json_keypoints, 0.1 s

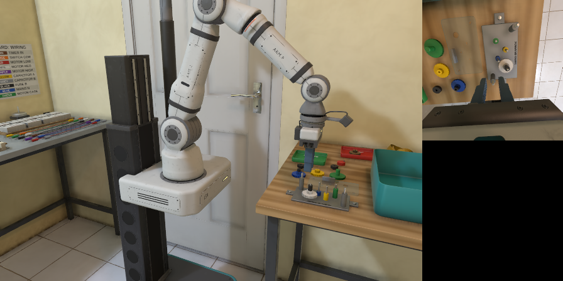R 480 23 906, -1 0 -100, 1 -100 0, 24. Base. Camera 593 -821 1236, -44 85 -29, 89 45 -2
{"arm": {"points": [480.4, 22.6, 1026.3, 479.4, 44.7, 906.3, 480.1, 0.7, 906.2]}, "base": [0.0, 0.0, 0.000]}

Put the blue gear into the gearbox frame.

{"arm": {"points": [461.2, 72.1, 1025.7, 460.1, 94.7, 905.8, 460.7, 50.6, 905.6]}, "base": [-0.1, 0.0, -0.001]}
